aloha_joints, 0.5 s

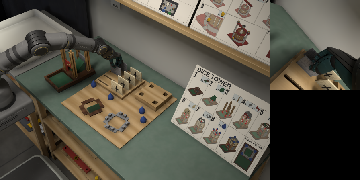R joints 35 56 27 71 -14 23 -18, 643 -143 79, 0 0 -100, 100 5 0, 2, tips 13 33 104, 18 47 104, 3 47 102. Torso joints 579. Base. Camera -201 -1159 1119, 51 53 -68, 71 -70 0
[0.617, 0.977, 0.477, 1.241, -0.246, 0.401, -0.310, 0.02, 0.013, 0.033, 0.104, 0.018, 0.047, 0.104, 0.003, 0.047, 0.102, 0.579, 0.000, 0.000, 0.000]

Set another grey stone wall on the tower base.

[0.523, 0.766, 0.369, 1.312, -0.224, 0.480, -0.079, 0.00, 0.014, 0.040, 0.101, 0.017, 0.043, 0.102, 0.004, 0.043, 0.100, 0.579, 0.000, 0.000, 0.000]
